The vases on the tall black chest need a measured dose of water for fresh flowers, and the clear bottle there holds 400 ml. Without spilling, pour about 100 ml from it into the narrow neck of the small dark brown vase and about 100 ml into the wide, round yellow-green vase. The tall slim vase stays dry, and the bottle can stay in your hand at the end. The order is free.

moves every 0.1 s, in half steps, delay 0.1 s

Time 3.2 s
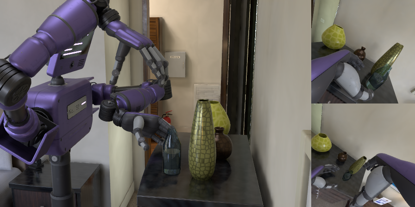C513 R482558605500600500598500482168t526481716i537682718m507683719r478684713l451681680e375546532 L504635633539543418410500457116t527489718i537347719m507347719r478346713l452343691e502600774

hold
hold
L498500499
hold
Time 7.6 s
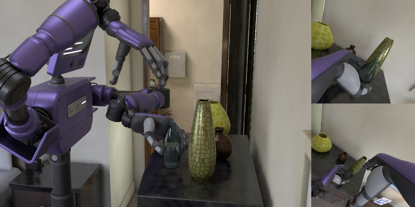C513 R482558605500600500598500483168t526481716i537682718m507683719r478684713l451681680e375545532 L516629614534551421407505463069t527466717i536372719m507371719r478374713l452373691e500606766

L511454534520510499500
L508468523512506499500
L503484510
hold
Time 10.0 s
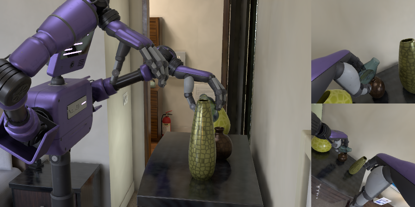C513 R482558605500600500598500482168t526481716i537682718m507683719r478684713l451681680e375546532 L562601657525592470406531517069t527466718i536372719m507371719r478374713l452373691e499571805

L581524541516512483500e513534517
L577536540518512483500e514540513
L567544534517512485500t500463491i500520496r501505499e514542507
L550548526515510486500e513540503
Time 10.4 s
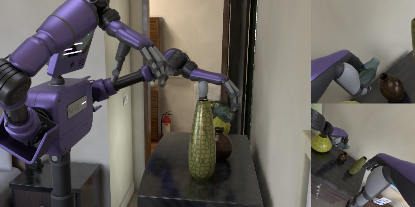C513 R482558605500600500598500482168t526481716i537682718m507683719r478684713l451681680e375546532 L582609668531594483413535534069t527466717i536372719m507371719r478374713l452373691e500575811

L534544518512508484500e512536497
L515536511511506487500e510530491
L501528504510502489500t503461491i500521496m500513497l500502500e508524483
L492516500506500492500e507520480
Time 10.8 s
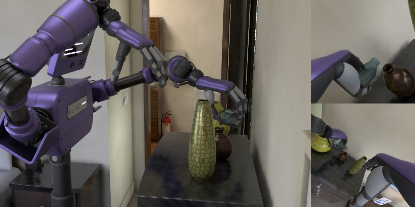C513 R482558605500600500598500483168t526481716i537682718m507683719r478684713l451681680e375546532 L589617671537592489418538542069t526466717i536372719m507371719r478374713l452374691e501578813

L491510498e507518478
L494502500502500499500
L496496501
hold
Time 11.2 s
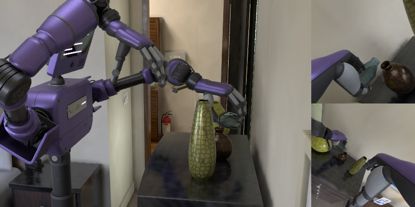C513 R482558605500600500598500483168t526481716i537682718m507683719r478684713l451681680e375546532 L589620671540591491419539543068t528466718i537372719m507371719r478375713l452375691e501578813

hold
hold
hold
L492494502
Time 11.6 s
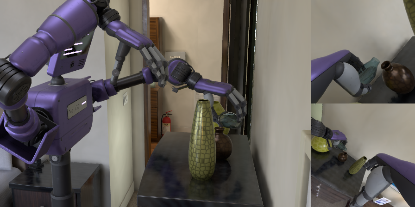C513 R482558605500600500598500483168t526481716i537682718m507683719r478684713l451681680e375546532 L588619671539592491419539543068t528466718i537372719m507371719r478375713l452375691e501578813

hold
hold
L494494500
hold
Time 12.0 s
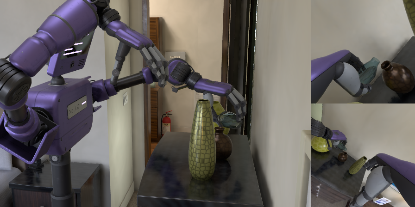C513 R482558605500600500598500483168t526481716i537682718m507683719r478684713l451681680e375546532 L588619671539591491419539543068t528466718i537372719m507371719r478375713l452375691e501578813

hold
hold
hold
hold
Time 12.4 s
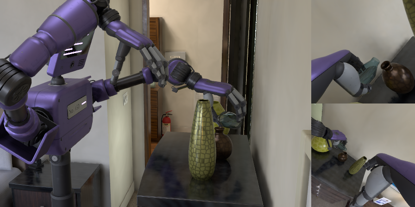C513 R482558605500600500598500483168t526481716i537682718m507683719r478684713l451681680e375546532 L588619671539592491419539543068t528466718i537372719m507371719r478375713l452375691e501578813

hold
hold
hold
hold
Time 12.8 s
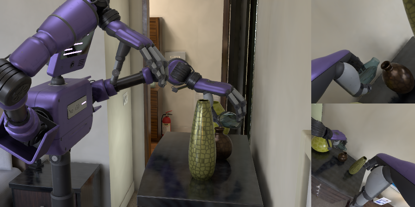C513 R482558605500600500598500483168t526481716i537682718m507683719r478684713l451681680e375546532 L588619671539592491419539543068t528466718i537372719m507371719r478375713l452375691e501578813

hold
hold
hold
hold
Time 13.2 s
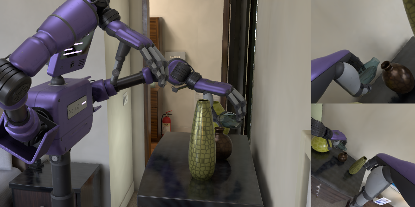C513 R482558605500600500598500483168t526481716i537682718m507683719r478684713l451681680e375546532 L588619671539592491419539543068t528466718i537372719m507371719r478375713l452375691e501578813

hold
hold
hold
hold
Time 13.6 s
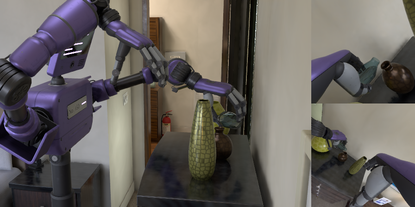C513 R482558605500600500598500483168t526481716i537682718m507683719r478684713l451681680e375546532 L588619671539592491419539543068t528466718i537372719m507371719r478375713l452375691e501578813

hold
hold
hold
hold
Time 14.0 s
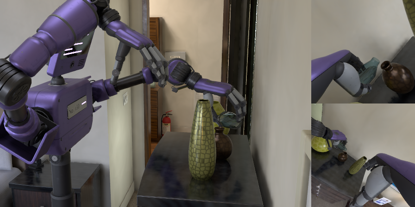C513 R482558605500600500598500483168t526481716i537682718m507683719r478684713l451681680e375546532 L588619671539592491419539543068t528466718i537372719m507371719r478375713l452375691e501578813

hold
hold
hold
hold
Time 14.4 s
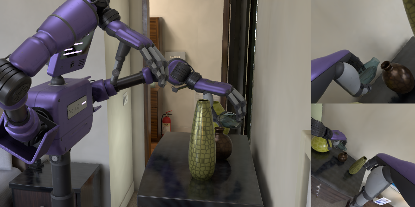C513 R482558605500600500598500483168t526481716i537682718m507683719r478684713l451681680e375546532 L588619671539592491419539543068t528466718i537372719m507371719r478375713l452375691e501578813

hold
hold
hold
hold
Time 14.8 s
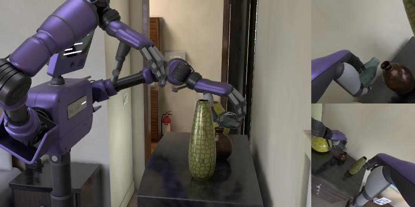C513 R482558605500600500598500483168t526481716i537682718m507683719r478684713l451681680e375546532 L588619671539592491419539543068t528466718i537372719m507371719r478375713l452375691e501578813

hold
hold
hold
hold
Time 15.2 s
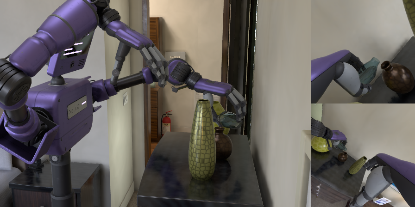C513 R482558605500600500598500483168t526481716i537682718m507683719r478684713l451681680e375546532 L588619671539592491419539543068t528466718i537372719m507371719r478375713l452375691e501578813

hold
hold
hold
hold
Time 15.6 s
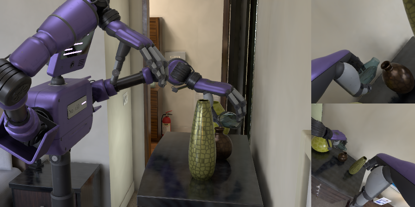C513 R482558605500600500598500483168t526481716i537682718m507683719r478684713l451681680e375546532 L588619671539592491419539543068t528466718i537372719m507371719r478375713l452375691e501578813

hold
hold
hold
hold
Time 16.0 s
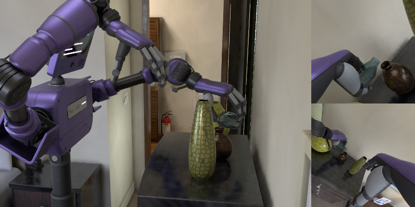C513 R482558605500600500598500483168t526481716i537682718m507683719r478684713l451681680e375546532 L588619671539592491419539543068t528466718i537372719m507371719r478375713l452375691e501578813

hold
hold
hold
hold
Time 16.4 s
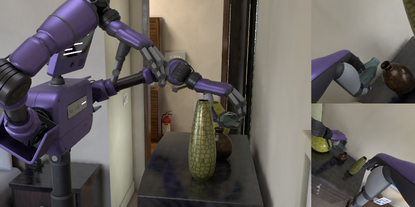C513 R482558605500600500598500483168t526481716i537682718m507683719r478684713l451681680e375546532 L588619671539592491419539543068t528466718i537372719m507371719r478375713l452375691e501578813

hold
hold
hold
hold
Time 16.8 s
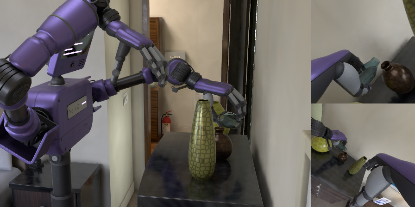C513 R482558605500600500598500483168t526481716i537682718m507683719r478684713l451681680e375546532 L588619671539592491419539543068t528466718i537372719m507371719r478375713l452375691e501578813

hold
hold
hold
hold
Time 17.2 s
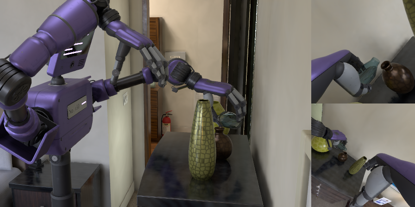C513 R482558605500600500598500483168t526481716i537682718m507683719r478684713l451681680e375546532 L588619671539592491419539543068t528466718i537372719m507371719r478375713l452375691e501578813

hold
hold
hold
hold
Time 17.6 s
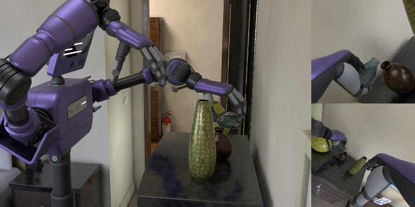C513 R482558605500600500598500483168t526481716i537682718m507683719r478684713l451681680e375546532 L588619671539592491419539543068t528466718i537372719m507371719r478375713l452375691e501578813

hold
hold
hold
hold
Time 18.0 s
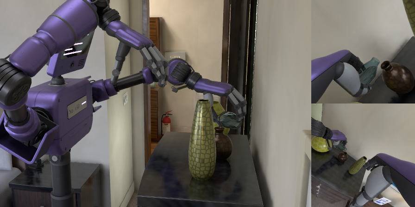C513 R482558605500600500598500483168t526481716i537682718m507683719r478684713l451681680e375546532 L588619671539592491419539543068t528466718i537372719m507371719r478375713l452375691e501578813

hold
hold
hold
hold
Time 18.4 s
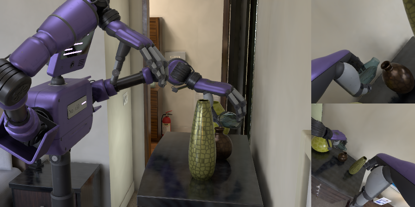C513 R482558605500600500598500483168t526481716i537682718m507683719r478684713l451681680e375546532 L588619671539592491419539543068t528466718i537372719m507371719r478375713l452375691e501578813

hold
hold
hold
hold
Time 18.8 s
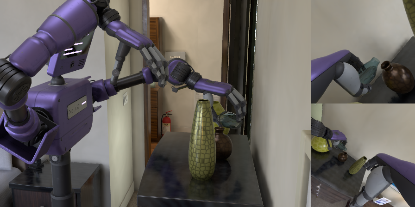C513 R482558605500600500598500483168t526481716i537682718m507683719r478684713l451681680e375546532 L588619671539592491419539543068t528466718i537372719m507371719r478375713l452375691e501578813

hold
hold
hold
hold
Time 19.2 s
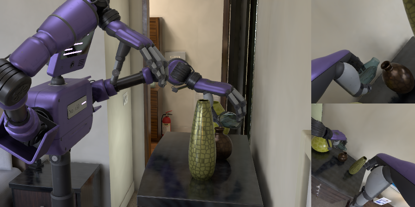C513 R482558605500600500598500483168t526481716i537682718m507683719r478684713l451681680e375546532 L588619671539592491419539543068t528466718i537372719m507371719r478375713l452375691e501578813

hold
hold
hold
hold
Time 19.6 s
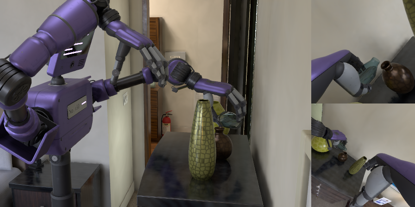C513 R482558605500600500598500483168t526481716i537682718m507683719r478684713l451681680e375546532 L588619671539592491419539543068t528466718i537372719m507371719r478375713l452375691e501578813

hold
hold
hold
hold
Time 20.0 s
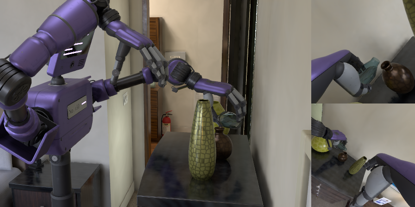C513 R482558605500600500598500483168t526481716i537682718m507683719r478684713l451681680e375546532 L588619671539592491419539543068t528466718i537372719m507371719r478375713l452375691e501578813

hold
hold
hold
hold
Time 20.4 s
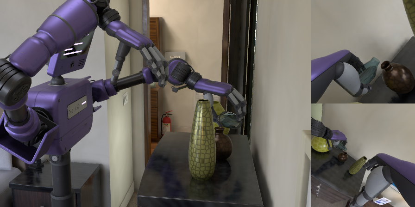C513 R482558605500600500598500483168t526481716i537682718m507683719r478684713l451681680e375546532 L588619671539592491419539543068t528466718i537372719m507371719r478375713l452375691e501578813

hold
hold
hold
hold
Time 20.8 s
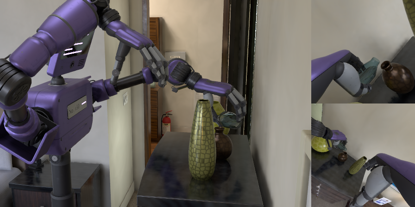C513 R482558605500600500598500483168t526481716i537682718m507683719r478684713l451681680e375546532 L588619671539592491419539543068t528466718i537372719m507371719r478375713l452375691e501578813

hold
hold
hold
hold
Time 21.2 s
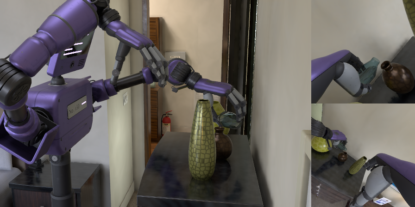C513 R482558605500600500598500483168t526481716i537682718m507683719r478684713l451681680e375546532 L588619671539592491419539543068t528466718i537372719m507371719r478375713l452375691e501578813

hold
hold
hold
hold
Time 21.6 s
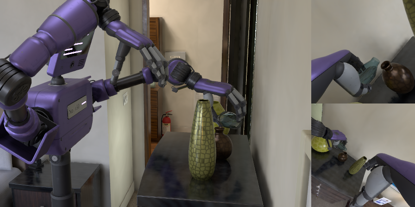C513 R482558605500600500598500483168t526481716i537682718m507683719r478684713l451681680e375546532 L588619671539592491419539543068t528466718i537372719m507371719r478375713l452375691e501578813

hold
hold
hold
hold
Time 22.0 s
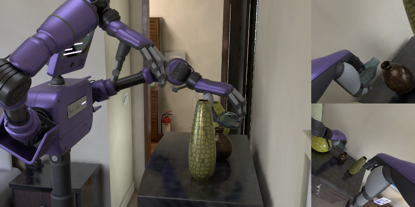C513 R482558605500600500598500483168t526481716i537682718m507683719r478684713l451681680e375546532 L588619671539592491419539543068t528466718i537372719m507371719r478375713l452375691e501578813

hold
hold
hold
hold
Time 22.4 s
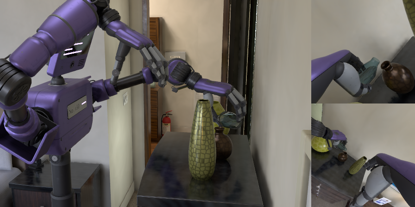C513 R482558605500600500598500483168t526481716i537682718m507683719r478684713l451681680e375546532 L588619671539592491419539543068t528466718i537372719m507371719r478375713l452375691e501578813

hold
hold
hold
hold
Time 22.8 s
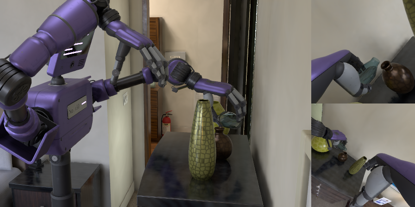C513 R482558605500600500598500483168t526481716i537682718m507683719r478684713l451681680e375546532 L588619671539592491419539543068t528466718i537372719m507371719r478375713l452375691e501578813

hold
hold
hold
hold
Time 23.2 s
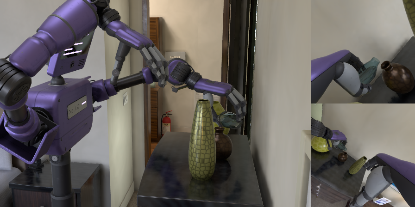C513 R482558605500600500598500483168t526481716i537682718m507683719r478684713l451681680e375546532 L588619671539592491419539543068t528466718i537372719m507371719r478375713l452375691e501578813

hold
hold
hold
hold
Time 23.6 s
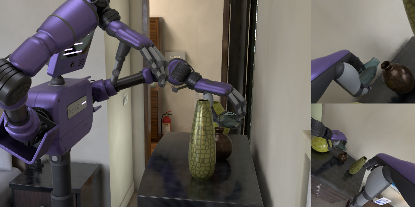C513 R482558605500600500598500483168t526481716i537682718m507683719r478684713l451681680e375546532 L588619671539592491419539543068t528466718i537372719m507371719r478375713l452375691e501578813

hold
hold
hold
hold
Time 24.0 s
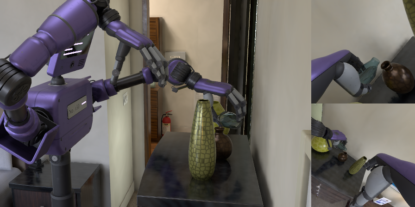C513 R482558605500600500598500483168t526481716i537682718m507683719r478684713l451681680e375546532 L588619671539592491419539543068t528466718i537372719m507371719r478375713l452375691e501578813

hold
L498500501507500494500
L500504500514500490500
L498500499514500490500
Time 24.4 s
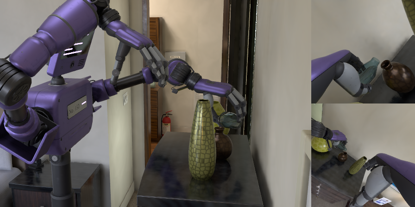C513 R482558606500600500598500483168t526481716i537682718m507683719r478684713l451681680e375546532 L589620671543590495420540545068t528466718i537372719m507371719r478375713l452375691e501577811

L494490500514500490500
L492484500512500491500
L491482498511500493500
L494484500509500494500
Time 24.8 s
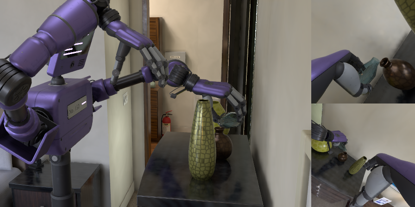C513 R482558605500600500598500483168t526481716i537682718m507683719r478684713l451681680e375546532 L589618671548587504423541548068t528466718i537372719m507371719r478375713l452375691e500574807

L496488499507500496500
L496492499
L496494499502502499500
L494494502501502498500
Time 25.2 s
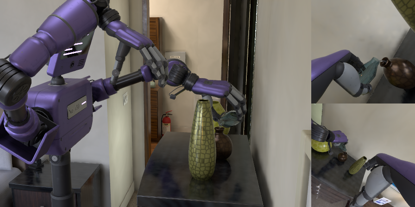C513 R482558605500600500598500482168t526481716i537682718m507683719r478684713l451681680e375546532 L589617671550586507423540550068t528466718i537372719m507371719r478375713l452375691e500573806

L492492502
hold
hold
L496494499502500499500
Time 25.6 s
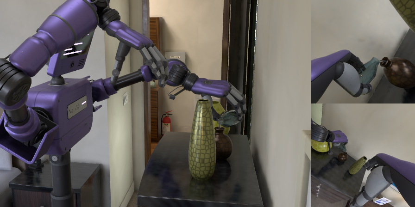C513 R481558605500600500598500483168t526481716i537682718m507683719r478684713l451681680e375546532 L589617671551586507424541551068t528466718i537372719m507371719r478375713l452375691e500573806

hold
hold
hold
hold
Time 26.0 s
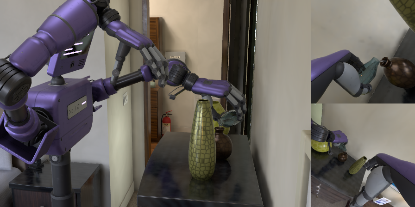C513 R482558605500600500598500483168t526481716i537682718m507683719r478684713l451681680e375546532 L589617671551586508424541551068t528466718i537372719m507371719r478375713l452375691e500572805

L494494502501500498500
hold
L494494500
hold
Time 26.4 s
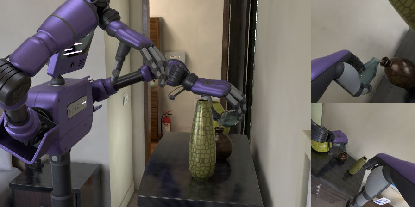C513 R482558605500600500598500483168t526481716i537682718m507683719r478684713l451681680e375546532 L589617671552585508425541551068t528466718i537372719m507371719r478375713l452375691e499572805

L494492500502500499500
Le503508479
hold
hold
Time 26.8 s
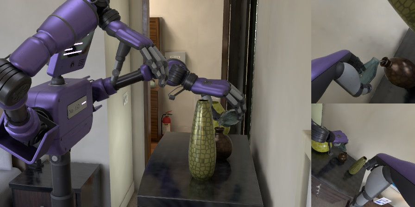C513 R482558605500600500598500483168t526481716i537682718m507683719r478684713l451681680e375546532 L589616671552585509425541551068t528466718i537372719m507371719r478375713l452375691e499571805

L496496501
L496496501502500499500
hold
L494494500
